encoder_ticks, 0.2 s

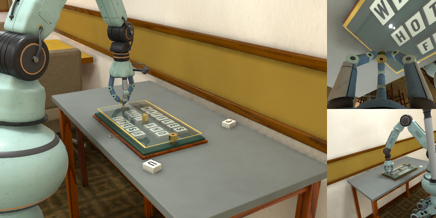R joints -15 25 117 -5 30 -166, 394 109 60, -1 0 -100, -100 -7 1, 20, tips 0 -19 146, 16 9 146, -15 8 146. Torso joints 240. Base. Camera -435 -941 498, 66 67 -34, 71 -71 0
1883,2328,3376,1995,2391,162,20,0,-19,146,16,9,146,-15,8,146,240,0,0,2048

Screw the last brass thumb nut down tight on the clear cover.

1882,2331,3378,1994,2386,164,5,0,-10,142,4,3,140,-5,0,140,240,0,0,2048
